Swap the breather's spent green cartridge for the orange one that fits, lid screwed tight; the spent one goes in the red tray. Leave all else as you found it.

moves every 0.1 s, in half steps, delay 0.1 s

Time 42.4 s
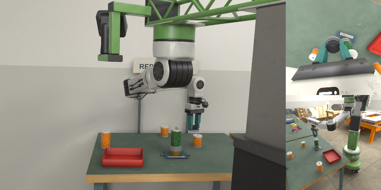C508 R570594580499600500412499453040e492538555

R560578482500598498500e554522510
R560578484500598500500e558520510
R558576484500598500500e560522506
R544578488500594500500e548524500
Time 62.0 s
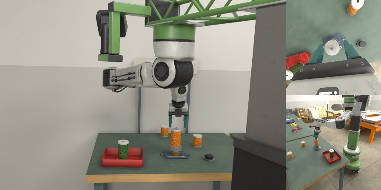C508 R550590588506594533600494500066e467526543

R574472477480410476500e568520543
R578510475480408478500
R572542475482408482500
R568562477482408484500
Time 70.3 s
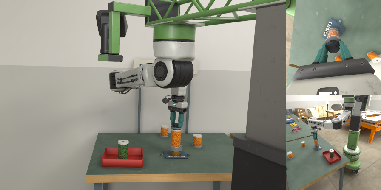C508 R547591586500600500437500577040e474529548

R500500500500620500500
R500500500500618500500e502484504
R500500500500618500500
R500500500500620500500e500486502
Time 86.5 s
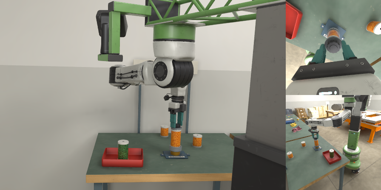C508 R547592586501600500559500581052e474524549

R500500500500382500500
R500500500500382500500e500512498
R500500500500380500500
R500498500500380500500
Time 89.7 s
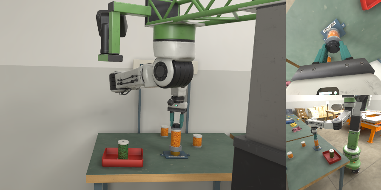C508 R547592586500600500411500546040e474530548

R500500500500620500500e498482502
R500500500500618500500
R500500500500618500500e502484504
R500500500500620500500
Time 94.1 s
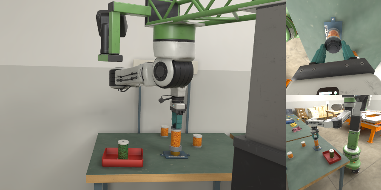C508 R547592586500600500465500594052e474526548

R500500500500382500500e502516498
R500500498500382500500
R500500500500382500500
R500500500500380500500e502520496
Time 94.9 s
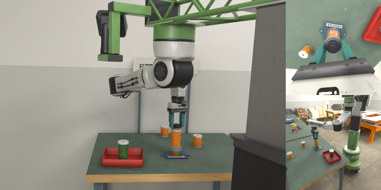C508 R547593586500600500414500449052e474534547

R502500498500380500500
R500500500500380500500e504524494
R500500500500390500460
R500500500500406500460e504518496
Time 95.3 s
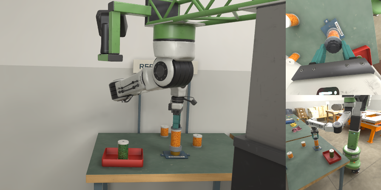C508 R547593586500600500483500401052e475539546

R500500498500436500460
R500498500500470500500
R500500500500510500460
R500502500500548500490
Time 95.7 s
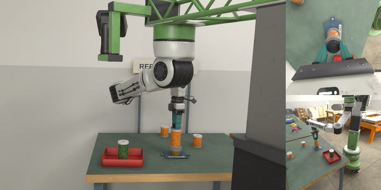C508 R547593586500600500521500402040e476542545

R500506500500578500490e496482504
R500508500500602500490
R500508500500616500500e496476506
R500510500500620500500e496476506
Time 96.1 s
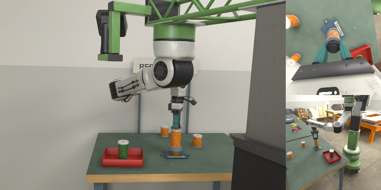C508 R547593586500600500461500408040e475539546

R500510500500620500500e494478504
R500510500500622500500e498482504
R500510500500622500500e498482504
R500510498500620500500e498482504
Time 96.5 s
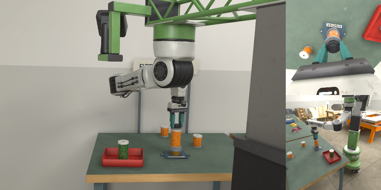C508 R547593586500600500404500471040e475534547

R500510498500620500500e500484504
R500510498500620500500e498486502
R500510498500620500500e500490502
R498510500500622500500e500490502
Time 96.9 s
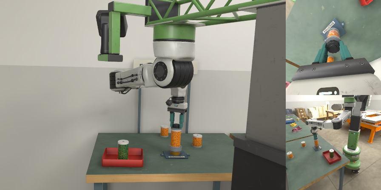C508 R547593586500600500416500555040e474529548

R498510500500622500500e498484502
R498510500500620500500
R498510500500620500500
R498510500500620500500e500488502
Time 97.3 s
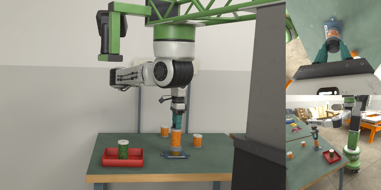C508 R547593586500600500489500599040e474526549

R498510500500620500500e500486502
R498508500500620500500e502492502
R498508500500622500500e502494502
R498508502500622500500e502494502
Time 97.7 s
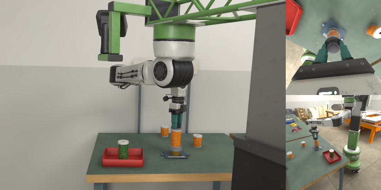C508 R547593586500600500569500572040e474523549

R500508500500622500500e502494502
R500506500502622500490e502492502
R500506500500614500490
R500506500500598500490
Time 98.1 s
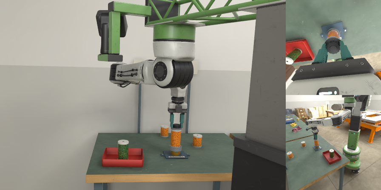C508 R547593586500600500600500495041e474521550

R500506500500570500500e498492500
R498506498500534500500
hold
hold
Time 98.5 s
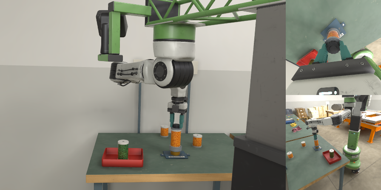C508 R547593586500600500591500458040e475520550

R500506500
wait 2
R500502500500504500530
R498500500500502500500
hold
R500494500500502500540
R500474498500502500540
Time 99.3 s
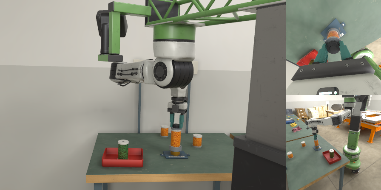C508 R547593586500600500591500458044e475520550

R500450494502500500540
R496436482506496498536
R494432468510492498500
R488436444518484496500e456456468
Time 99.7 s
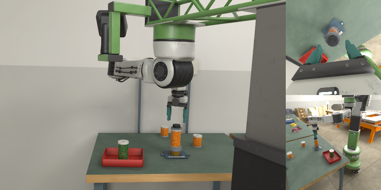C508 R547583584501600503591500459080e472515549

R487442424524480492500e446456456
R483446416526478490500e446456450
R485452418524478490500
R487460432520482492500
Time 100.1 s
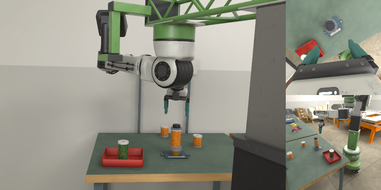C508 R544570568504598521596501473093e462506540

R490472450514488494500
R494486472508492496500
hold
hold
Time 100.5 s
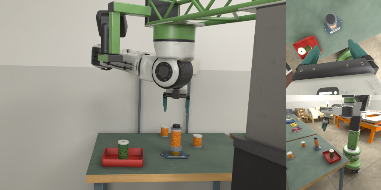C508 R542565559506595531598500482093e457501534

hold
hold
hold
hold
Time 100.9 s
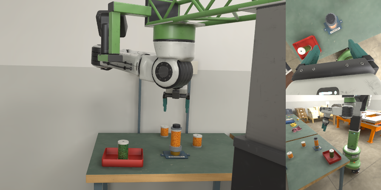C508 R542565559506595531598500482093e456501534

hold
hold
hold
hold
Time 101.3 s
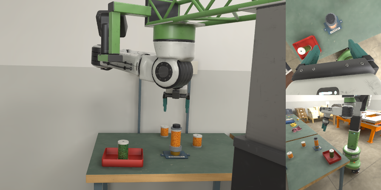C508 R542565559506595531598500482093e456501534

done
